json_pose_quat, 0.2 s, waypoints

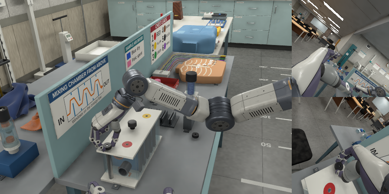R 719 -168 149, 1 1 -100, 92 40 2, 18, tips 11 29 124, 25 61 125, 6 64 126, -10 41 57, -22 41 51. L 563 234 367, 35 -94 -3, -90 -32 -31, 96, tips 15 12 123, 21 -106 124, 4 -106 125, -13 -107 122, -28 -104 102. Base. Camera 501 525 674, 11 -89 -45, -99 -10 -4
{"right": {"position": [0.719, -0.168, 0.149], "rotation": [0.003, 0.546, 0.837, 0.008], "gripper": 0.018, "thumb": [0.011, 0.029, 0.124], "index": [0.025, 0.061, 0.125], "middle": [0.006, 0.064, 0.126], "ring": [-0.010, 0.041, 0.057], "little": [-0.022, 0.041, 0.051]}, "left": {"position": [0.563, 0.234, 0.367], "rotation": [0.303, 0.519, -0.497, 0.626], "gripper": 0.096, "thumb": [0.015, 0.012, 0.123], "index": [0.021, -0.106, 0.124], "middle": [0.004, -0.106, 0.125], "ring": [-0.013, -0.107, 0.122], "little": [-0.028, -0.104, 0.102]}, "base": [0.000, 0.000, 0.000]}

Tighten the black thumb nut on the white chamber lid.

{"right": {"position": [0.719, -0.170, 0.149], "rotation": [0.003, 0.610, 0.792, 0.008], "gripper": 0.004, "thumb": [0.020, 0.055, 0.114], "index": [0.021, 0.046, 0.120], "middle": [0.005, 0.049, 0.119], "ring": [-0.010, 0.042, 0.057], "little": [-0.022, 0.042, 0.051]}, "left": {"position": [0.563, 0.233, 0.368]}}
